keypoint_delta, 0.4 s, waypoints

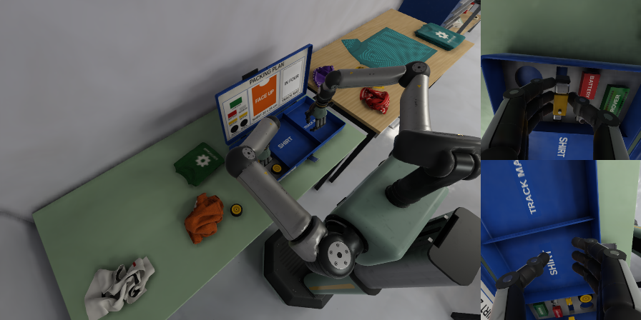R 418 904 791, 1 100 -1, 53 -1 -85, 34, tips 0 -27 145, 23 25 147, 0 25 147, -23 25 147. L 122 967 580, 0 100 0, -66 0 75, 17, tips 0 18 145, 23 -17 147, 0 -17 147, -23 -17 147. Base. Camera 1053, 2 85 52, 100 -3 0

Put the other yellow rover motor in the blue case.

R500500500502500496498500504t500500500i500500500m500499500r500499500 L501503499509500491490500512t500490496i500506498m500506498r500506498 B500499500
